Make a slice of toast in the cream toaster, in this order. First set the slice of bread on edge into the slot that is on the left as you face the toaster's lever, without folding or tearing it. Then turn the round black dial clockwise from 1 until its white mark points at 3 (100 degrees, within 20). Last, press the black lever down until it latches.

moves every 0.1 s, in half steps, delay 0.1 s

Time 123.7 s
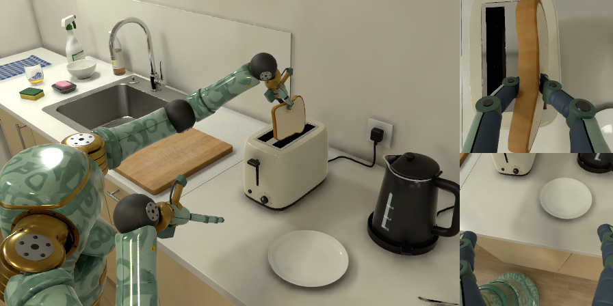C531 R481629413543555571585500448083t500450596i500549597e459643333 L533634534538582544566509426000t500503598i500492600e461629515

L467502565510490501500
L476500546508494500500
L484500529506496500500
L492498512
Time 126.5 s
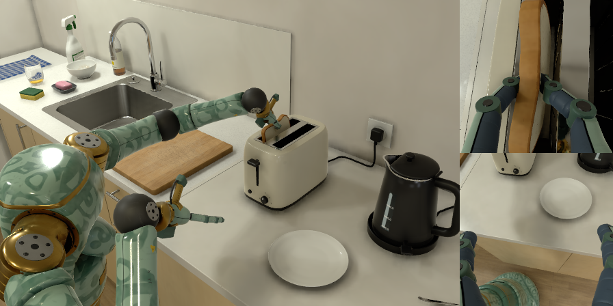C531 R481629413543555571585500448083t500450596i500549597e459643333 L528658547536575555573514433001t500505597i500493598e450639522

Lt500510499i500492498
hold
Li500497500
hold
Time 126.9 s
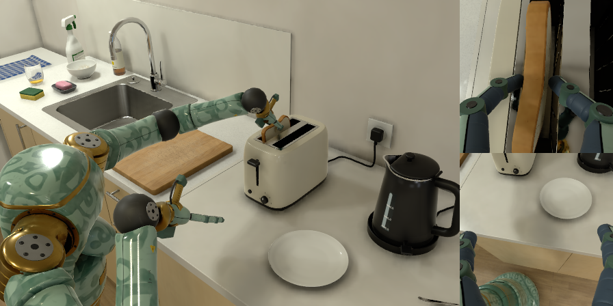C531 R481629413543555571585500448083t500450596i500549597e459643333 L528658547536575555573514433018t500515596i500486597e450639522

hold
Lt500499500
hold
hold
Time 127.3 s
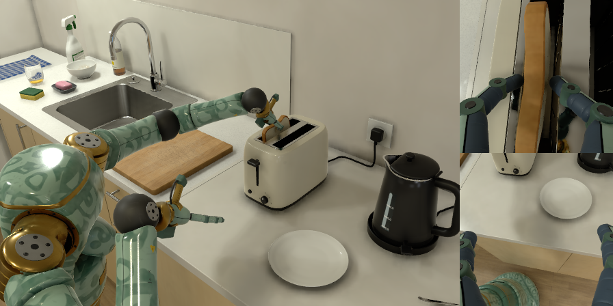C531 R481629413543555571585500448083t500450596i500549597e459643333 L528658547536575555573514433018t500514596i500486597e450639522

L482478484t500509500i500491500
L466458463496504496500
L451458441483514486500
L442470421468522478500
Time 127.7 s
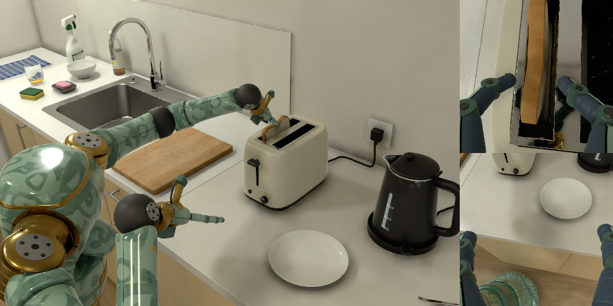C531 R481629413543555571585500448083t500450596i500549597e459643333 L522652540542577549570507429033t500523597i500478597e444638526

L438484409455526472500
L439492404442522471500
L446496414434506480500
L457498429430490490500
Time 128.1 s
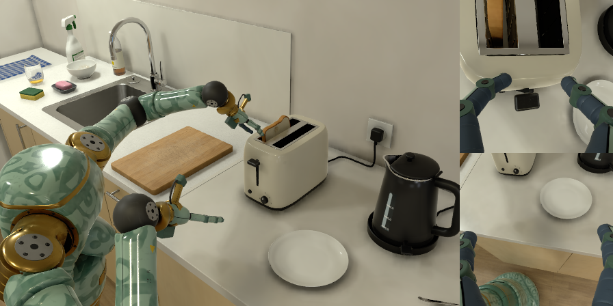C531 R481628413543555571585500448083t500450596i500549597e459644333 L510649520561578511558465427035t500523596i500477597e425631533

L468500446428478498500
L473502458429472505500
L476504467431470509500
L479508470432468511500
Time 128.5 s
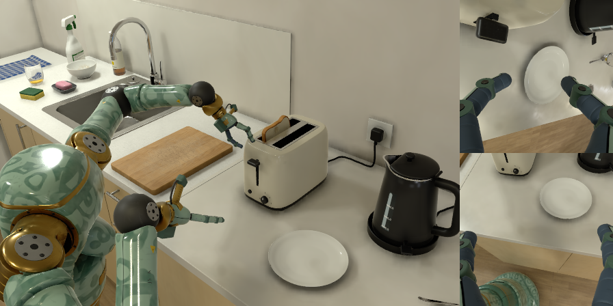C531 R481629413543555571585500448083t500450596i500549597e459644333 L504650510561577481570437467035t500523596i500477597e417625534

L484514474432464511500
L486522476435464511500
L489530479437462512500
L492538482438460513500
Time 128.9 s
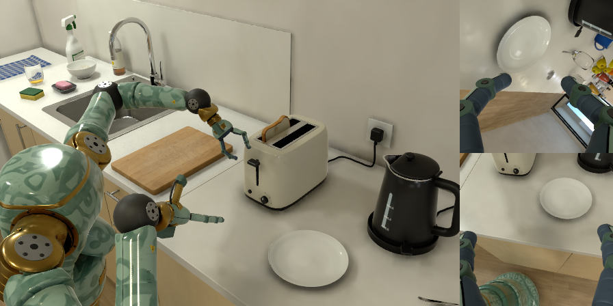C531 R481629413543555571585500448083t500450596i500549597e459644333 L502655505563568462577440519035t500523596i500477597e413622533

L497544486440460515500
L501550487440458515500
L501556487441454516500
L500556489444454516500
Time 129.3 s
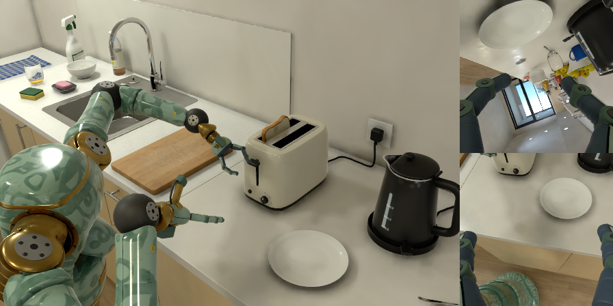C531 R481629413543555571585500448083t500450596i500549597e459644333 L502666502569556455568468566035t500523596i500477597e413623534

L498556490445452517500
L500554492448452517500
L500548494454456514500
L501540496459458511500
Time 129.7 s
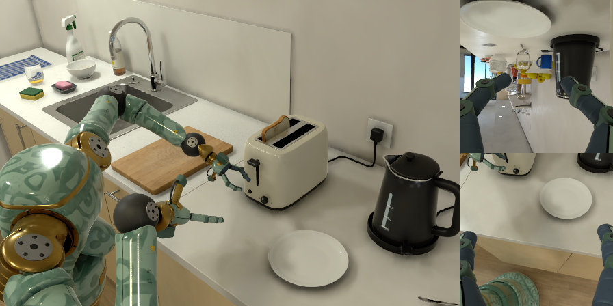C531 R481629413543555571585500448083t500450596i500549597e459644333 L503677501578548461542506591035t500523596i500477597e416627534

L501538499461458510500
L504540504458450504500
L506540508456442500500
Re501500501 L509538511456440497500e511556494
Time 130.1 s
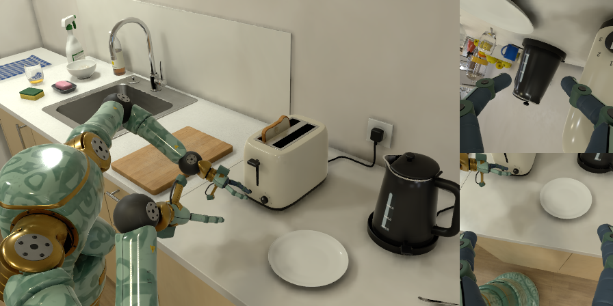C531 R481629413543555571585500448083t500450596i500549597e459644333 L504685501587542474512534593035t500523596i500477597e418631534

L512536514457438493500e508568491
L513536521457432490500
L516532521461434489500
L516528518464438488500
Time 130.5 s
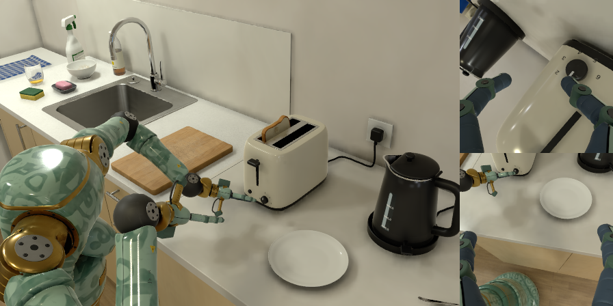C531 R481629413543555571585500448083t500450596i500549597e459644333 L508694506594533509470564571035t500523596i500477597e421648531

L515524516469444490500
L510516512477458492500
L504508507486474495500
L500502503494488497500
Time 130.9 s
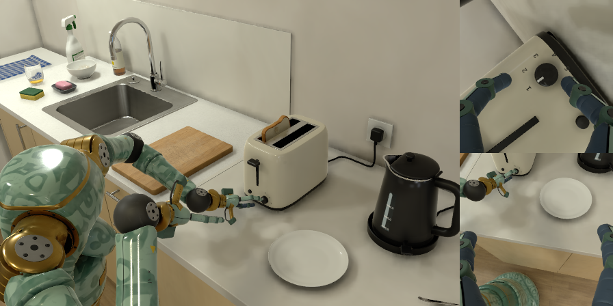C531 R481629413543555571585500448083t500450596i500549597e459644333 L511698509589532532456577547035t500523596i500477597e423658527

hold
hold
L499498499
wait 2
L500498500
hold
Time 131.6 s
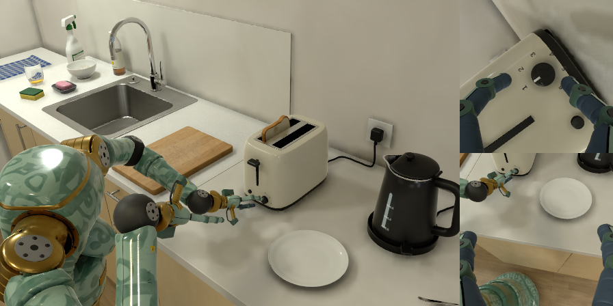C531 R481629413543555571585500448083t500450596i500549597e459644333 L511698509588532534455578544035t500523596i500477597e423660526

hold
hold
L509506511
L521514522
L522510523
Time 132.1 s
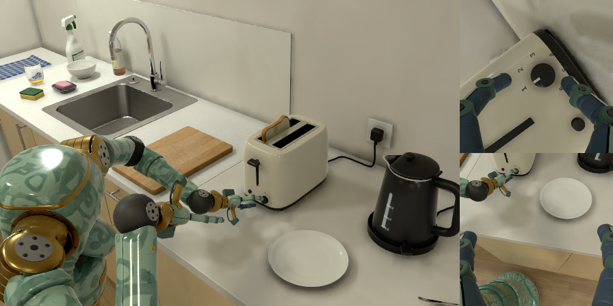C531 R481629413543555571585500448083t500450596i500549597e459644333 L512699510588532534455578544035t500523596i500477597e424661525

L516502518t500495500i500505500
L509498511
Lt500495500i500505500
Lt500495500i500505500
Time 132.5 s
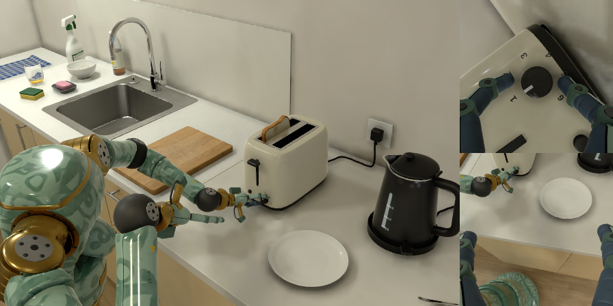C531 R481629413543555571585500448083t500450596i500549597e459644333 L516700515588532534455578544028t500520597i500481597e425662524

Lt500495500i500505500
Lt500495500i500505500
Lt500499500i500505500
Lt500495498i500506498
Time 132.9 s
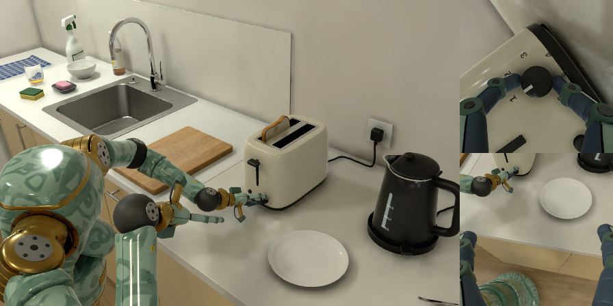C531 R481629413543555571585500448083t500450596i500549597e459644333 L516700515588532534455578544019t500516597i500486597e425662524

Lt500487495i500516493
Lt500480491i500525487
L499498499501500501500t500485494i500519491
L499498499509500508500t500491497i500512496
L499498499519500518500
L499498499528500529500
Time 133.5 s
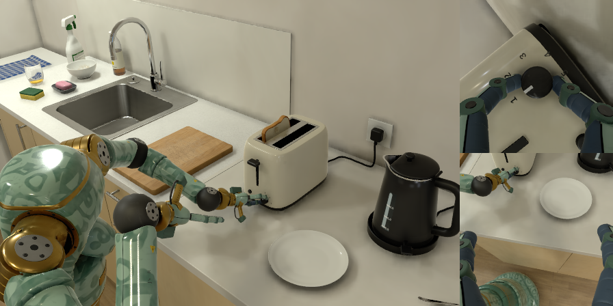C531 R481629413543555571585500448083t500450596i500549597e459644333 L516700515586535537450571549018t500515596i500486597e426661524

L500496497534500534500t500489496i500514494
L500496497537500537500t500487495i500517493
L500496497540500540500t500485494i500519492
L500496497540500540500t500484493i500521490
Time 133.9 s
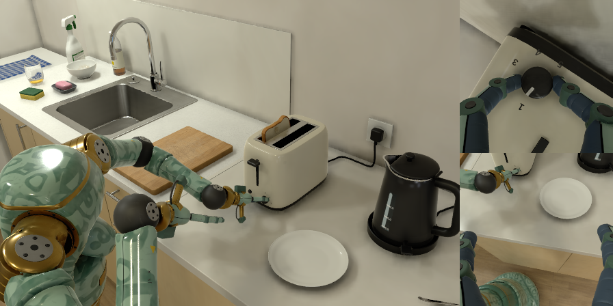C531 R481629413543555571585500448083t500450596i500549597e459644333 L516700514577545546436545563018t500515596i500486596e430660524

L500498497540500540500t500489496i500513495e535500486
L500498497540500540500t500490497i500512496
L500498497540500540500
L500498497540500540500
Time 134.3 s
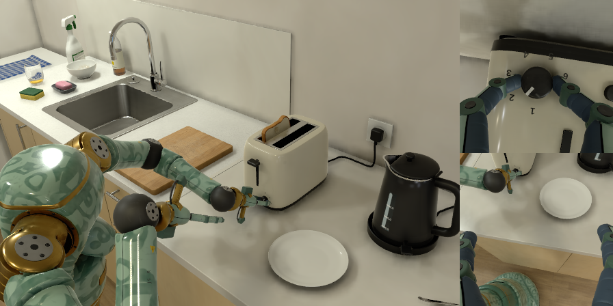C531 R481629413543555571585500448083t500450596i500549597e459643333 L516700514560550562429499570018t500515597i500486596e439661520

L500498497540502540500
L500498497540500540500
L500498497538500538500t500489496i500514495
L500498497538500538500
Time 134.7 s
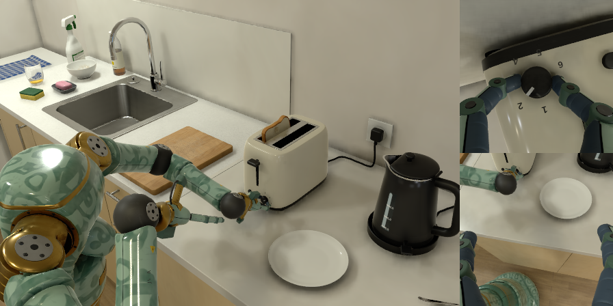C531 R481629413543555571585500448083t500450596i500549597e459643333 L516700514546546576435458564018t500515597i500486596e446663515

L500500497540500540500t500490496i500512495
L500500497537500537500
L499498499531500532500t500493497i500509497
L499498499519500518500t500497499i500503499
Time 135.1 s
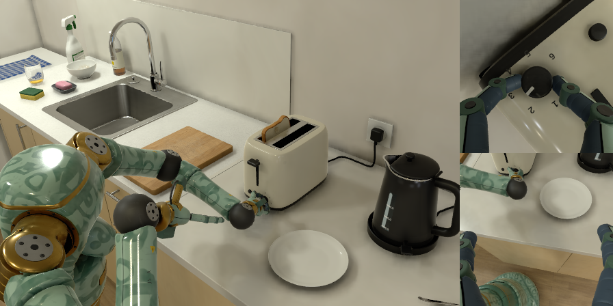C531 R481629413543555571585500448083t500450596i500549597e459643333 L517700514535535587451427548018t500515596i500486596e452664510

L499498499507500507500t500501500i500499500
Lt500503500i500497500
Lt500505500i500496500
hold
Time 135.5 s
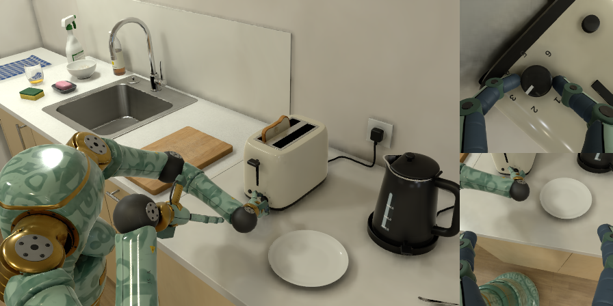C531 R481629413543555571585500448083t500450596i500549597e459643333 L517700514534533588454424546025t500518597i500483597e452664509

hold
hold
Li500499500
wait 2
Lt500499500
hold
L496500502
hold
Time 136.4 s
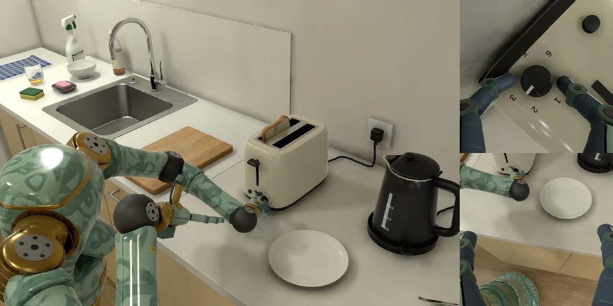C531 R481629413543555571585500448083t500450596i500549597e459643333 L516700514534533588454424546029t500520597i500480597e452664509

hold
hold
L477490481491502497500
L458476463483504495500t500493500i500506500
L455450472470508491500i500507500
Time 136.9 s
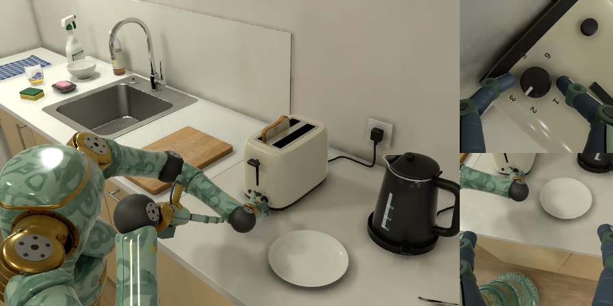C531 R481629413543555571585500448083t500450596i500549597e459643333 L513699511535536586453427550028t500520597i500480597e449664512

L464424488457512487500t500493498i500510498
L473412502450512486500t500495500i500504500
L482408508449512488500t500495500i500504500
L483406509450514486500i500503501
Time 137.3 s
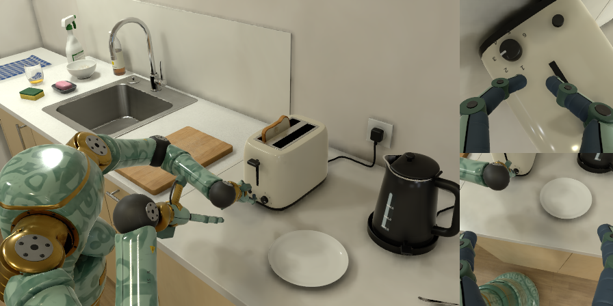C531 R481629413543555571585500448083t500450596i500549597e459643333 L507684509546558568453451573011t500511596i500489596e439653524

L483408512450514486500t500497499i500503499
L491420519451512487500t500490496i500514494
L501436525454512487500t500497499i500504499
L514466535466510490500t500493497i500510496
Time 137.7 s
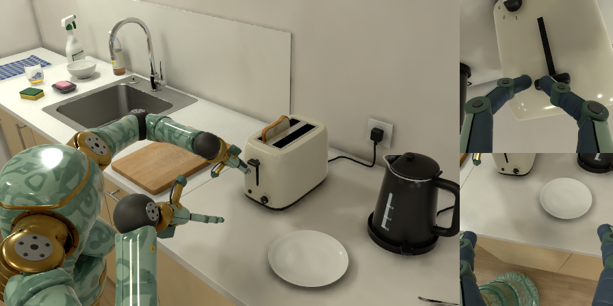C531 R481629413543555571585500448083t500450596i500549597e459643333 L505666512557572538458486589000t500504594i500496594e427637532

L525498540480506495500t500504502i500496503
L519526526491502497500i500496502
L506542508
L497548500
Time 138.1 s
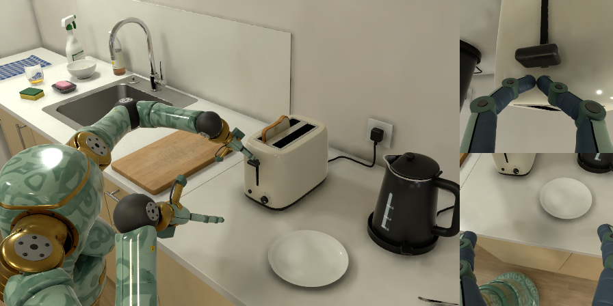C531 R481629413543555571585500448083t500450596i500549597e459644333 L509666518561574526461500592002t500507596i500494596e425635533

L496552499
L497554497t500502500
L497552497
L496546499
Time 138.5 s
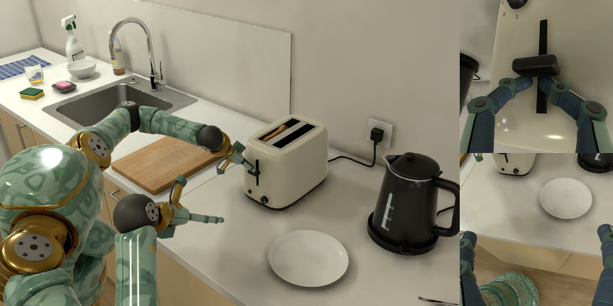C531 R481629413543555571585500448083t500450596i500549597e459643333 L509678519562574526461500592004t500507596i500493596e425638532

L496540499t500502501
L496534499i500499501
L496526499
L499510499
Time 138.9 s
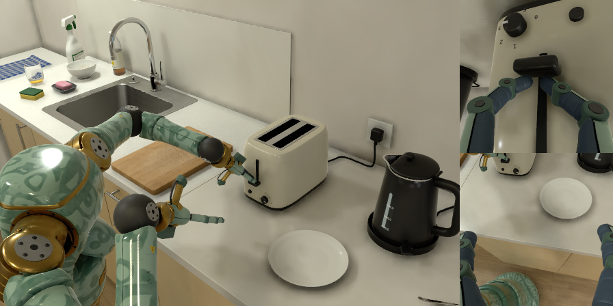C531 R481629413543555571585500448083t500450596i500549597e459643333 L509686519561574526461500592006t500509596i500492597e426641532

L499502499t500499500
hold
hold
L491472492t500513500i500487500
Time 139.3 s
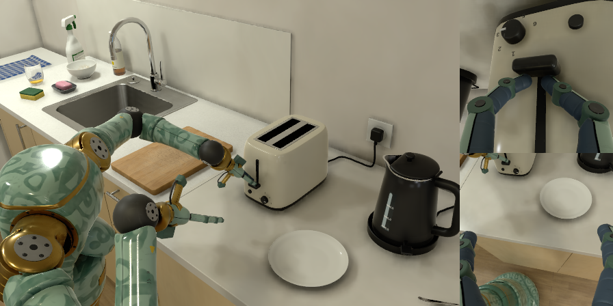C531 R481629413543555571585500448083t500450596i500549597e459643333 L509686519562574527461500592006t500509596i500492597e426641532

L481442482t500524499i500477499
L466422469t500518499i500481499
L456420456t500508499i500490499
L460434460t500500501i500498500
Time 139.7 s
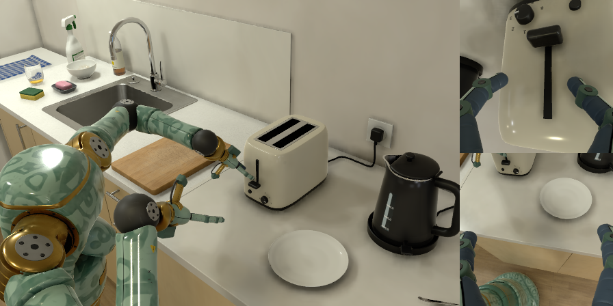C531 R481629413543555571585500448083t500450596i500549597e459643333 L503672513561574526461500592046t500529596i500472597e422634533

L471456473t500499500
L484476485t500499500
hold
hold
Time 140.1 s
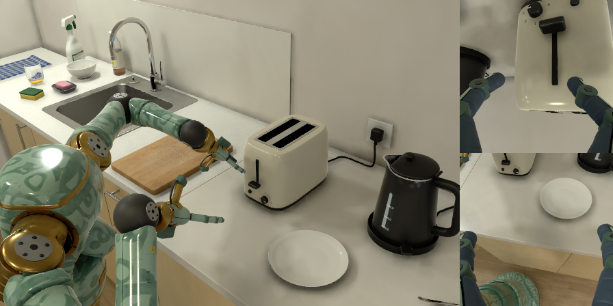C531 R481629413543555571585500448083t500450596i500549597e459643333 L500666509561574527461500592045t500528596i500472597e421631533

hold
hold
hold
hold
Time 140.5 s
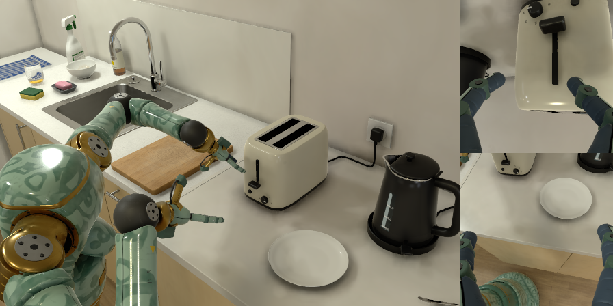C531 R481629413543555571585500448083t500450596i500549597e459643333 L500666509561574526461500592045t500528596i500473597e421631533

hold
hold
hold
hold
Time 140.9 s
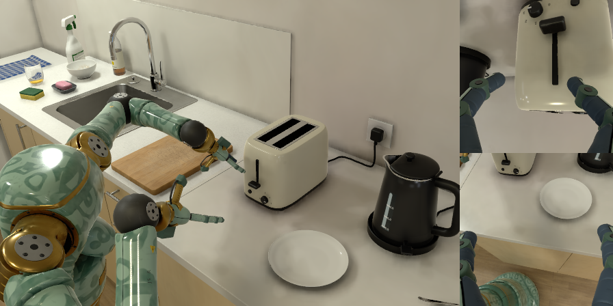C531 R481629413543555571585500448083t500450596i500549597e459643333 L500666509561574526461500592045t500528596i500473597e421631533

done
